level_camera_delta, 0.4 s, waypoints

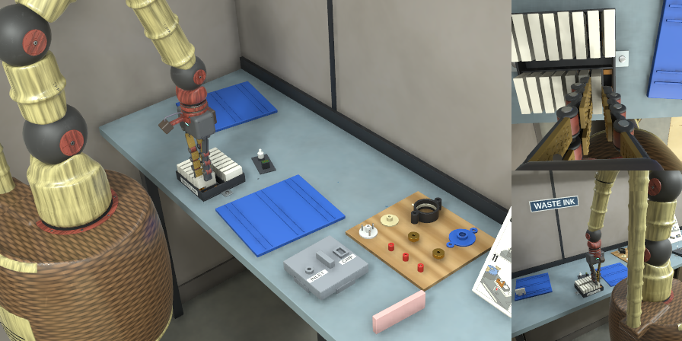R -232 1106 1603, 0 100 0, 57 0 -82, 11. Base. Camera 1171, -5 57 82, 100 9 0

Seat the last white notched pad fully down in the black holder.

R501491500500500499533 B500500500
